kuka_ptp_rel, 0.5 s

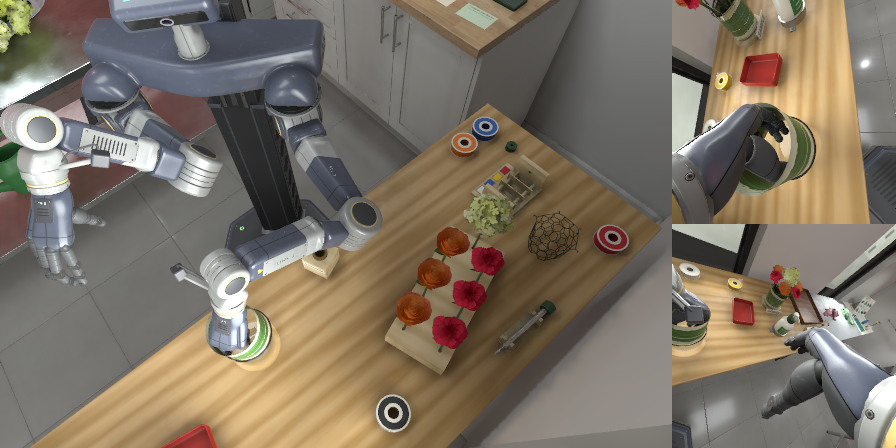R joints -49 100 35 88 -73 -115 -30, 481 -114 1234, 0 0 -100, 100 0 0, 96, tips 15 -12 123, 21 106 124, 4 106 125, -13 107 122, -28 104 102. L joints 27 82 -65 79 69 -96 31, 544 115 1006, -33 4 -94, -91 25 32, 39, tips 14 -18 124, 21 -76 126, 5 -69 125, -10 -40 66, -21 -39 60. Torso joints 548. Base. Camera 776 408 1938, -47 -9 -88, -9 99 -6

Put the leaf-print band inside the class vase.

L: PTP_REL {A1 2.99, A2 -2.78, A3 -0.91, A4 6.02, A5 -3.76, A6 3.69, A7 1.69}
L: GRIP(44.7)
